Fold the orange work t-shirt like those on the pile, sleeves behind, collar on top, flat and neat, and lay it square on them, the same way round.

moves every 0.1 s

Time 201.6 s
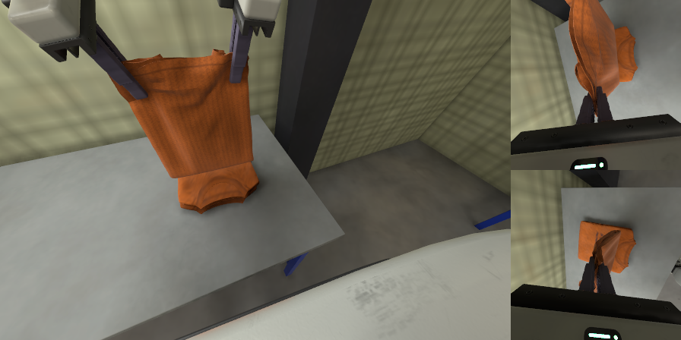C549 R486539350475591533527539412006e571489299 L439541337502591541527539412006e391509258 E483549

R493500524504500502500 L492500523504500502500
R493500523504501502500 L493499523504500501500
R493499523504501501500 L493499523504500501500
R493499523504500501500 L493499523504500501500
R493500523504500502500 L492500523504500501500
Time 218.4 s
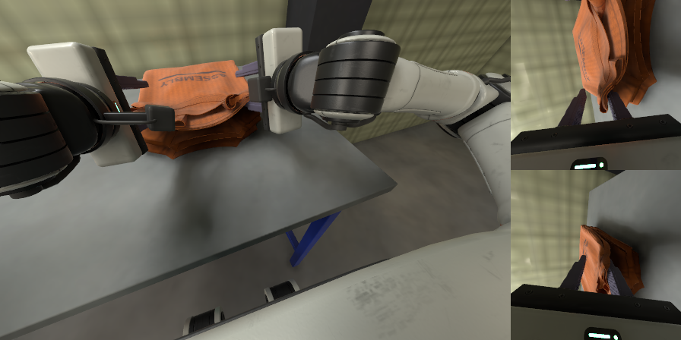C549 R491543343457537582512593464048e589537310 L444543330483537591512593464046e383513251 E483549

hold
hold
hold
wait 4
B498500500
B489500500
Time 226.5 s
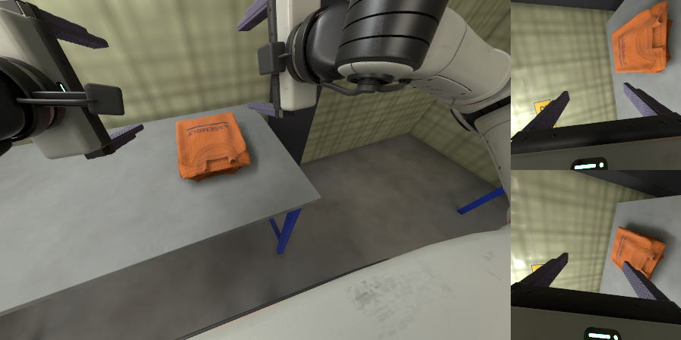C549 R494534345457537582512593465128e592533309 L436536328483537591512593465128e376513241 E483549

done
